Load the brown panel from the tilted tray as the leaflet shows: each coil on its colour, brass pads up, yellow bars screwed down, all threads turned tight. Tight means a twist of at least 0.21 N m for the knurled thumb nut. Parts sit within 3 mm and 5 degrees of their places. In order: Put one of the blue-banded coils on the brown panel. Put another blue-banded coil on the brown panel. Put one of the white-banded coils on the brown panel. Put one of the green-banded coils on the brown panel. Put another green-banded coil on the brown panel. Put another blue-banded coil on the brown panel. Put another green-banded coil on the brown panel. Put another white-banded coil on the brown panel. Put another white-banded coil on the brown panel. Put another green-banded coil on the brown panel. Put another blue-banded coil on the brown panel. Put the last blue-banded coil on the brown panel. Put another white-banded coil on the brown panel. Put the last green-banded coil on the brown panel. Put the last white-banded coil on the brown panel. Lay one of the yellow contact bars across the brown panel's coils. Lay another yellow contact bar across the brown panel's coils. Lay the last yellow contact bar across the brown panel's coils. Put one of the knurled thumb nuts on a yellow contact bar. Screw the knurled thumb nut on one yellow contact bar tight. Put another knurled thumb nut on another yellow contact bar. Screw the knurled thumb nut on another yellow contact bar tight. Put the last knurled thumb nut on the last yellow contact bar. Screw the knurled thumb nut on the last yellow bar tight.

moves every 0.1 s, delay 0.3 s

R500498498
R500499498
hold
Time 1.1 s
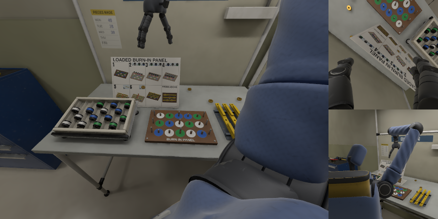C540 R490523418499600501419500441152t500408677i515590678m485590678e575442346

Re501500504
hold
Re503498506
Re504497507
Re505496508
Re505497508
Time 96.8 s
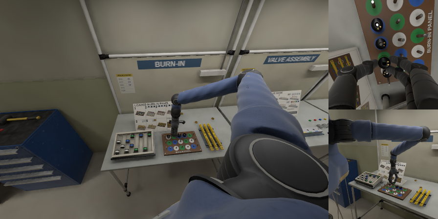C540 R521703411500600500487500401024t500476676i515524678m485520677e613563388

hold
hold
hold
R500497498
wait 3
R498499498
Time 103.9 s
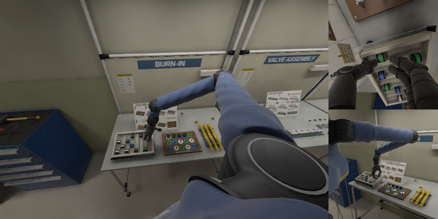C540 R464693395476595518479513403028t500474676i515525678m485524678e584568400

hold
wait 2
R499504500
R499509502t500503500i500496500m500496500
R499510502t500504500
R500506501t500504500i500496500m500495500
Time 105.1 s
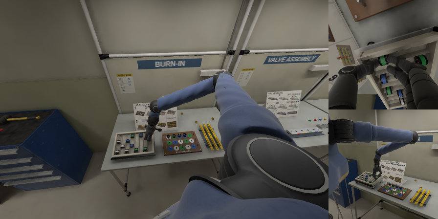C540 R464696397476595518479513403018t500479676i515520678m485518678e583570400

Rt500508497m500495498
R500497499t500509497i500491497m500495498
R500489497e502493500
R501480493501500500500t500507498
R506474485503498499500t500506498i500489497
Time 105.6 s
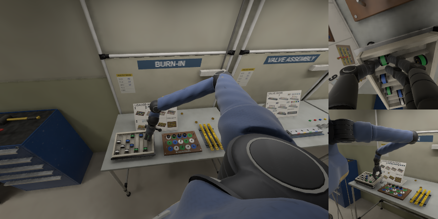C540 R464696397476595518479513403013t500481676i515520678m485514676e584570400

R513475477506495498500m500499500
R521487469509493498500
R529503462511492497500e513506495
R533511459512491497500e514510494
R532513460512491497500e515515494
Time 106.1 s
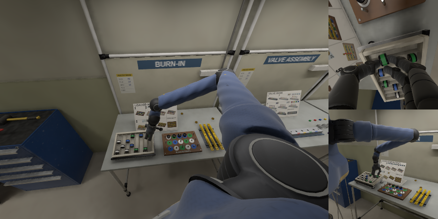C540 R468686391476594523483519403011t500482676i515520678m485511675e588565399

R531517461511492497500e516522492
R528522464511492498500e519526488
R520527472510492498500e522528487
R513528482508494499500e525524484
R506522491506496499500
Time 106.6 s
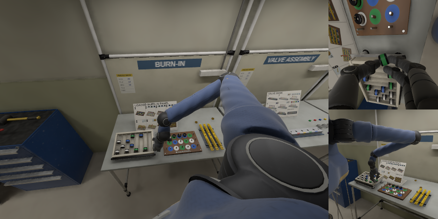C540 R485694371475589539500540408011t500482676i515520678m485511675e593575396

R502513496504497500500
R499507498502498500500
R499503499
hold
R498498499
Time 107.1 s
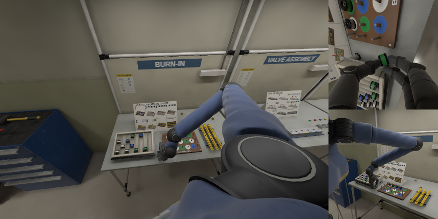C540 R491706365474584547508550414011t500482676i515520678m485511675e599584392

hold
hold
hold
hold
R497505499499499501500i500488496m500499500
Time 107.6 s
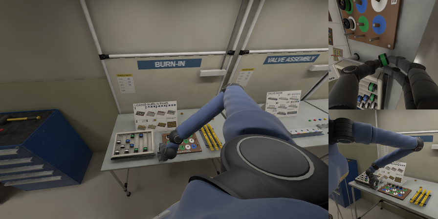C540 R491707365474584547509551414011t500482676i515520678m485511675e600584391

R496511499498499502500
R498511499498499502500
R499508499t500505498i500491497
Rt500502499i500497499
R499500498t500499500i500501500m500501500
Rt500498500i500502500m500503500
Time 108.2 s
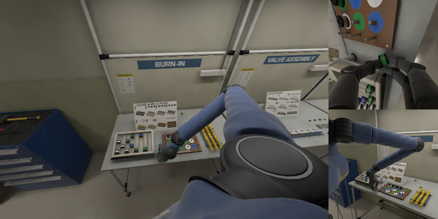C540 R490711365472585545508549413010t500482676i515520678m485510675e602586390

Rt500497500i500503500m500504500
hold
hold
Ri500499499m500506501
R500498497t500497501i500501500m500509502
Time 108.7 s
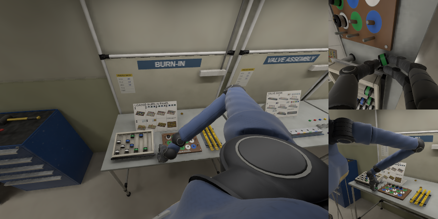C540 R490712365471585544509549413016t500479676i515523679m485513675e603586390

R505496491t500496501i500501500m500509502
R509495486t500495501i500503500m500508502
R506496489498500498500t500496500i500503500m500506501e499493504
R503498495495500496500t500497500e484487512
R501499500493500495500
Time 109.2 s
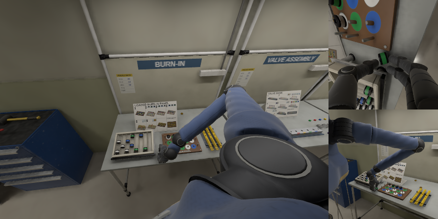C540 R491711363471585544509548413025t500475677i515524678m485522677e605586388

R501499501492500495500
R501499502490501493500t500497500i500503500m500503500
R499500505487501491500m500503500
R498501508485501489500t500495500i500505500m500505500
R498502507484501488500t500496500i500504500m500504500
